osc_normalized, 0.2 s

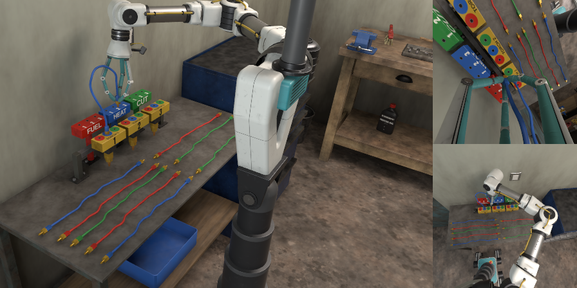R 614 -147 256, -3 17 -98, -43 89 17, 8, tips 0 -9 198, 10 6 198, -9 6 199. Base. Camera -290 876 929, 38 -76 -53, -87 -49 8

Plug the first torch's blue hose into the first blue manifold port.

[0.233, -0.086, -0.067, 0.011, -0.017, 0.047, 0.67, 0.000, 0.000, 0.000, 0.000, 0.000, 0.000, 0.000, 0.000, 0.000, 0.000, 0.000, 0.000]
